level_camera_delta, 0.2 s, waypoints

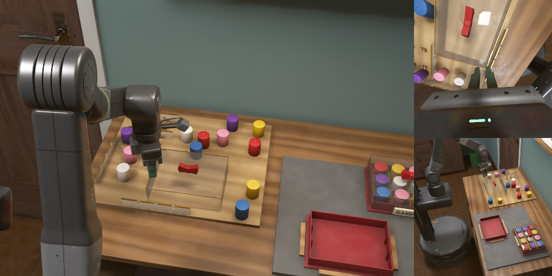R -136 939 887, 1 100 0, 24 0 -97, 13. Base. Camera 1066, 0 68 73, 100 -1 0

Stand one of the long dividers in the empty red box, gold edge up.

R484505489500518501500 B500500500
